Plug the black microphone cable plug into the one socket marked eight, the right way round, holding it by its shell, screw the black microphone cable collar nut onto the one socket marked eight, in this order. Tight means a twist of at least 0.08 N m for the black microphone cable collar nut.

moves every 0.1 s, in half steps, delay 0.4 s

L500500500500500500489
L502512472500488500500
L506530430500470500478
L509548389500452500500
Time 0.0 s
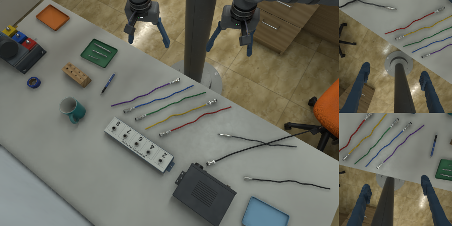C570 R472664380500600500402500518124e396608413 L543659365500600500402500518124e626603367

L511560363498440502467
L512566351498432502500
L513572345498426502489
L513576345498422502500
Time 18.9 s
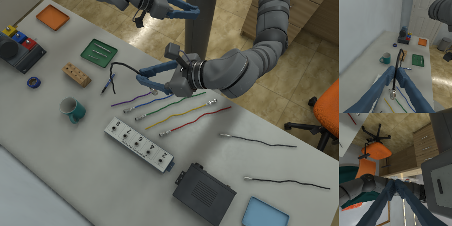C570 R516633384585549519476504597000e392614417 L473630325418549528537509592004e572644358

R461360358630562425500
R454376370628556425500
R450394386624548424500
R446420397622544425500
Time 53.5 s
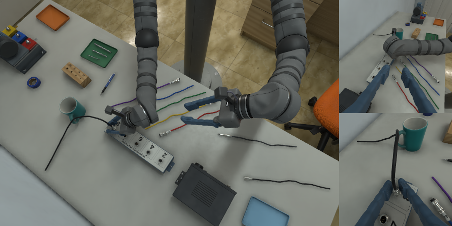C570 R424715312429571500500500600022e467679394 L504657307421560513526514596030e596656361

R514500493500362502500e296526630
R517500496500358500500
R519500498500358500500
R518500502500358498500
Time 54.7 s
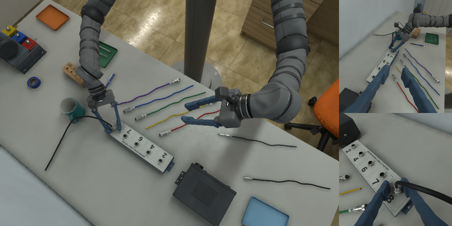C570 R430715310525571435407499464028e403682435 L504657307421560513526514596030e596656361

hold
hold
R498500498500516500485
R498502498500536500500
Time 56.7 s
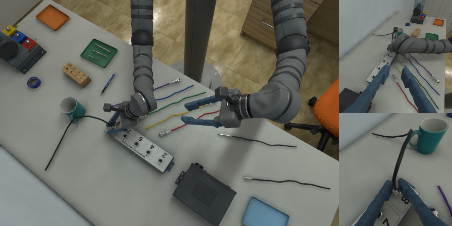C570 R424715311431571489484500599015e460688403 L504657306421560513526514596030e596656361

R508500494500412500500e415606602 L500500500
R502502492500390500500e369602624
R508502492502372500500e330576631
R512502492502362500500e301540633 L500500500
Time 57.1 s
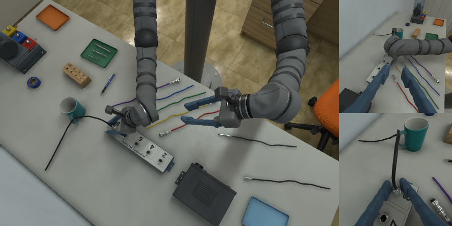C570 R425715312429571497496500600027e466679395 L504657307421560513526514596030e596656361

R516500493502358502500e286498628
R519500498500356500500
R520500501500356500500
R516500504500362498500e325402573
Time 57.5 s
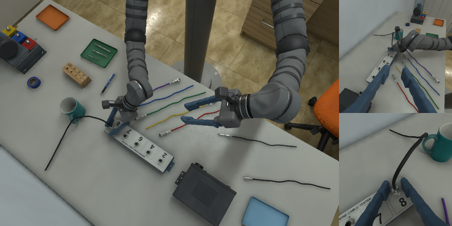C570 R425715310443571459442501582027e450695412 L504657306421560513526514596030e596656361

R513500507500372498500
R505498507499386496500
R500496508498408498500
R495496505497436497485
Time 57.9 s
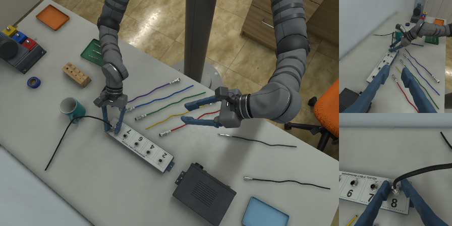C570 R427715309486571431402499518027e418692430 L504657306421560513526514596030e596656361

R493496503498476500500
R494498499498518498500e505510507
R497500497500558500500e536552514
R493502496500588500500e566576509
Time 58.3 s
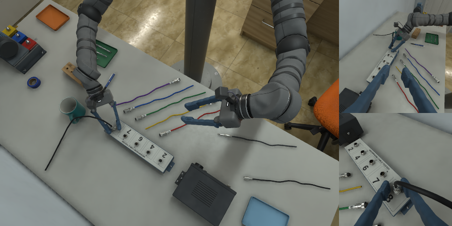C570 R429715310528571436408500460027e401679434 L504657306421560513526514596030e596656361

R490502498500612500500e597590489
R488500497498628498494e630590460
R485500501497636497500e665584433
R485500501497640497500e693564409
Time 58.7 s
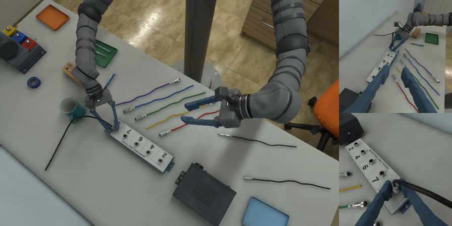C570 R429715310521571433405499469017e401679435 L504657307421560513526514596030e596656361

R485500503497642497500e708532390
R487500505496642499500e709492375
R490500508498636502500e690452371
R494498509497628503500e659414370
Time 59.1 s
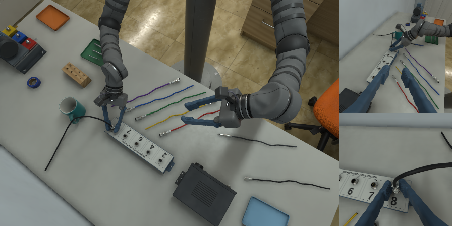C570 R427715310474572435406499535017e419693430 L504657307421560513526514596030e596656361

R498498510499612504500
R502498509500588502500
R509498506498554502512
R510498502498512500500
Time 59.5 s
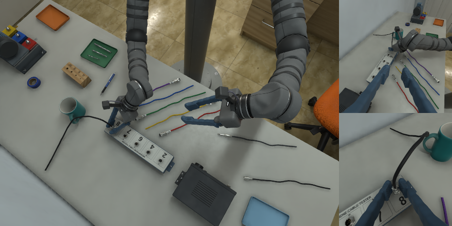C570 R425715311437572470457500590017e451695412 L504657307421560513526514596030e596656361

R509498496498470500500
R510498494498432498500
R510498492498404498500e407608610
R506498491500384500500e362598626
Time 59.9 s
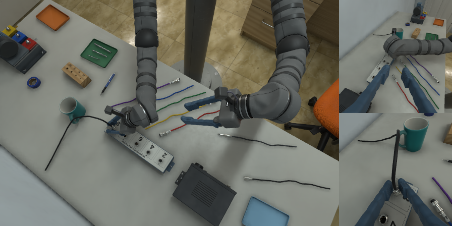C570 R424715312429571501500499600014e467679395 L504657306421560513526514596030e596656361

R508500492500370502500e322568632
R514500493502362502500e298532630
R517500496502358502500e287490624
R519500498502356500500
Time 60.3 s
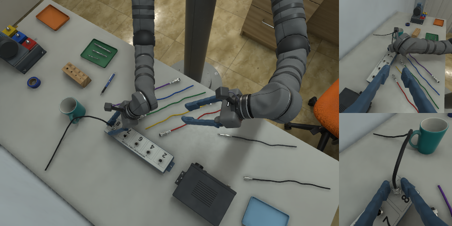C570 R424715311434571477468501595027e462689403 L504657306421560513526514596030e596656361

R518500500500358498500
R518500504501364496500e333402564
R513500507499372496500
R506498510498390498500
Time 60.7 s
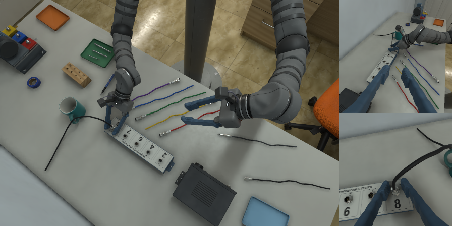C570 R426715309464571439413499549027e433697423 L504657306421560513526514596030e596656361

R498496508497414497500
R497496505498440498500
hold
hold
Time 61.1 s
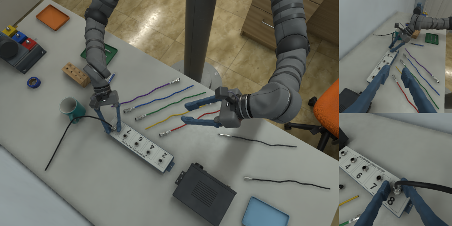C570 R429715309515572432402499479027e406685434 L504657306421560513526514596030e596656361

R498498500
hold
hold
R500500500500502500485
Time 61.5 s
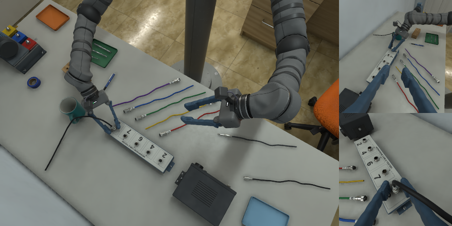C570 R429715310536570439414500449027e401678433 L504657306421560513526514596030e596656361

R498500500500516500500
R498502500500534500500e504516519
R498502500502564502500e534552522
R492502498502590502500e564576515
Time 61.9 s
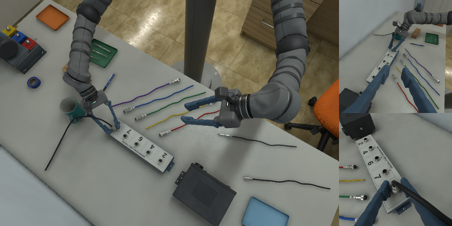C570 R429715310537571440415500448027e401677432 L504657306421560513526514596030e596656361

R490502498500612500500e597592496
R488502499498628498494
R485500501497636497500 L500500500
R485502503497640497500
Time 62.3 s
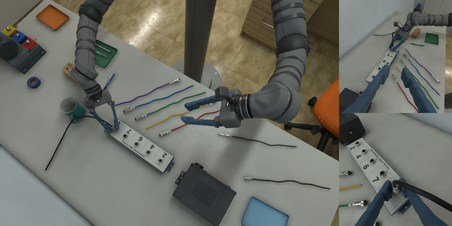C570 R429715310523571434406500467017e402680434 L504657306421560513526514596030e596656361

R487500505496642499500
R488500508496642499500
R492500508498636502500
R493500511498628502500e657414370
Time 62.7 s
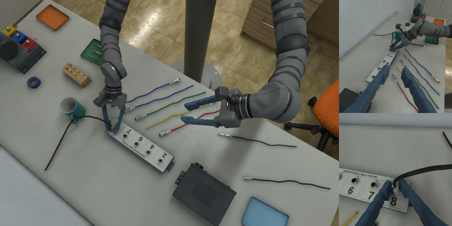C570 R427715310482572433403499524017e419694431 L504657307421560513526514596030e596656361

R500500510500612502500e618390377
R508498510500590502500e581386396
R511498507500558502513
R514498503500516500500
